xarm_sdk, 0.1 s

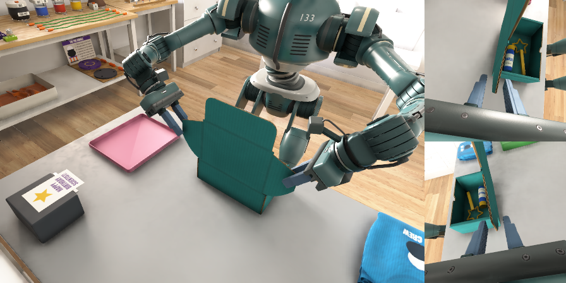R 541 -110 161, 8 77 -64, 99 -11 0, 29. L 577 205 181, -6 -57 -82, -99 11 0, 31. Base. Camera 1028 227 600, -69 -35 -63, -49 87 6
right.set_servo_cartesian([540.7, -110.2, 160.8, 179.7, -50.5, 84.1])
right.set_gripper_position(226)
left.set_servo_cartesian([576.8, 204.5, 181.3, -179.8, -34.7, -96.6])
left.set_gripper_position(236)
base.move(0.0, 0.0, 0.0)

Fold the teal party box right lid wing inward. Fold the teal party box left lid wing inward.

right.set_servo_cartesian([542.2, -99.1, 150.8, 179.7, -50.6, 84.1])
left.set_servo_cartesian([575.9, 195.3, 168.3, -179.7, -34.8, -96.6])
